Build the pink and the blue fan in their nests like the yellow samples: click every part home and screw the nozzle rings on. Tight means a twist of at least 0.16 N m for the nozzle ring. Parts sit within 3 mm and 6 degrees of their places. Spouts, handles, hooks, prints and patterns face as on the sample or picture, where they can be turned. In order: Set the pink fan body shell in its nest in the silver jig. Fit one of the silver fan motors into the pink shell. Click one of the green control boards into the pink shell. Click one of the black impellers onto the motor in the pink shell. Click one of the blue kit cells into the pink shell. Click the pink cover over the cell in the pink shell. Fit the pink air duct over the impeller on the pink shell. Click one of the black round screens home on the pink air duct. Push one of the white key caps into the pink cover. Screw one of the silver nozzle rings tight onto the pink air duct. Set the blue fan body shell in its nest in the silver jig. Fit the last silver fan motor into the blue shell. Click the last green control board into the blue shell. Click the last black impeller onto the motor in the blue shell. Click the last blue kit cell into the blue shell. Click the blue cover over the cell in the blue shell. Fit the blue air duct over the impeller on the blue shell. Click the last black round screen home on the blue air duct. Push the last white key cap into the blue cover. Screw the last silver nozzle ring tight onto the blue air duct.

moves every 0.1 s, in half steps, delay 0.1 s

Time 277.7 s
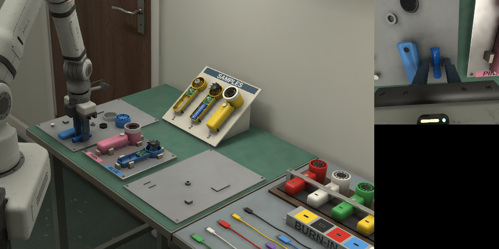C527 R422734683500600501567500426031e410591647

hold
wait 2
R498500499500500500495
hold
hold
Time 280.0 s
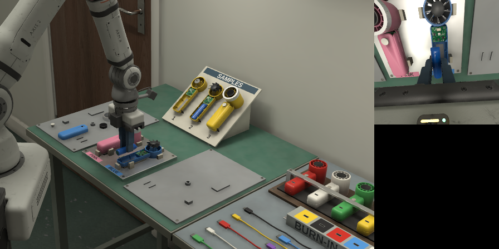C527 R462725645500600500566500425018e434580620

R504508498
R500504500
hold
hold
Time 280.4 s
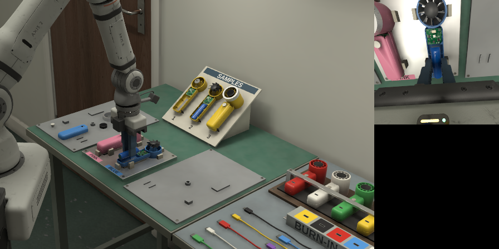C527 R463726645501600500566500425018e436582620

R502504501500502500500
R502508501
R502508501
R500506500
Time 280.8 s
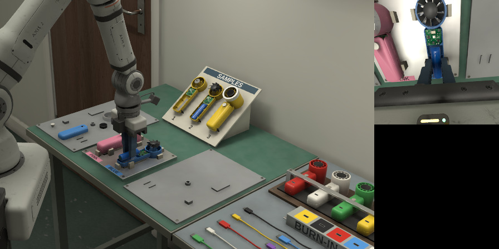C527 R463727645501600500566500425018e437583621

R498504499
hold
R498504499
R498506499
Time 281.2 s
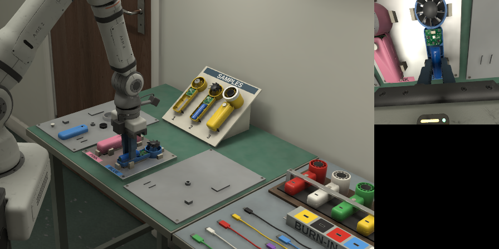C527 R463728645501600500566500425018e437583621

R500506500
R500506500500500500510
R500504500500500500508
hold
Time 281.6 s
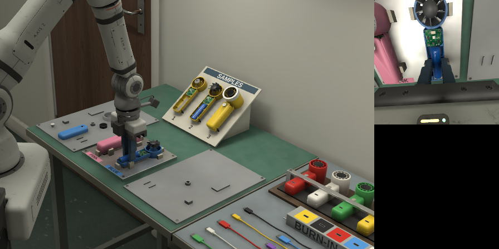C527 R463730645501600500566500425018e438584622

hold
hold
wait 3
R500486500
R500474500
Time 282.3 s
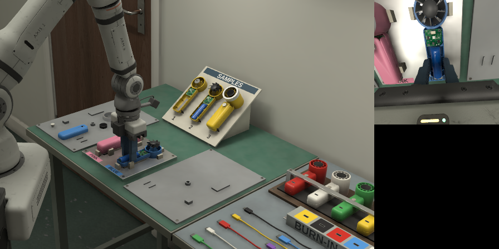C527 R463730645501600500566500425026e438584622

R500478500
R500490500
hold
hold
